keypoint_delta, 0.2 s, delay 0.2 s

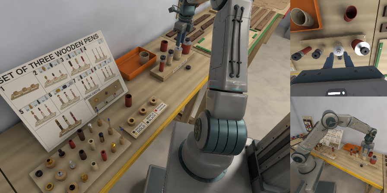R 212 501 870, 0 100 0, 64 0 77, 32. Base. Camera 1495, 4 73 68, 100 -5 0

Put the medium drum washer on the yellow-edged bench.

R501514501499501499499501499 B500500500
